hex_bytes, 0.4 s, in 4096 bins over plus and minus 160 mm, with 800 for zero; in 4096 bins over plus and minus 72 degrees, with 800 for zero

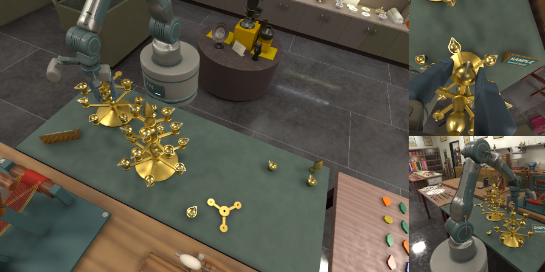R -371 676 662, -8 100 0, -98 -8 -19, 47. Base. Camera 878, 7 81 59, 100 -9 0

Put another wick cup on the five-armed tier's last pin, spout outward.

81F7FE4D080C80A779715800800800
